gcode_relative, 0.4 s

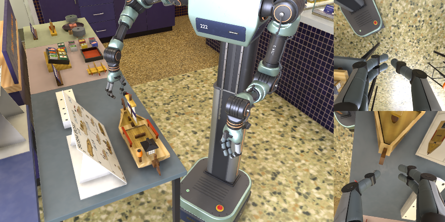R 272 -526 158, 3 -1 -100, 99 -14 3, 39, tips 0 -28 145, 12 27 147, -12 27 146. L 380 215 194, 0 0 -100, 45 89 0, 5, tips 0 12 146, 12 -10 146, -12 -11 146. Base. Camera 1190 508 1024, -64 -48 -59, -59 81 -2

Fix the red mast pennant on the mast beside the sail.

T1 G91 G1 X-68.8 Y-50.4 Z-34.6 A0.1 B-0.1 C8.9 S38.3
